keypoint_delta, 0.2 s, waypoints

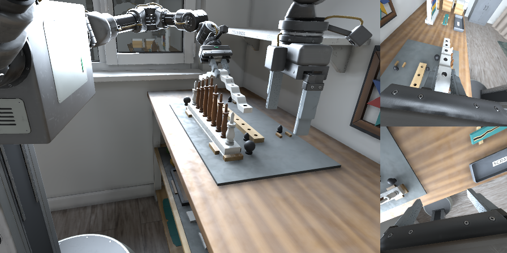R 172 152 410, 0 100 0, 8 0 -100, 110. L 118 180 868, 23 57 -79, -96 1 -27, 28. Base. Camera 1187, 1 41 91, 100 -3 0

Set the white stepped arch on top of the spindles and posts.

R500500500499500500499500500 L466498501526499507473500492 B500500501
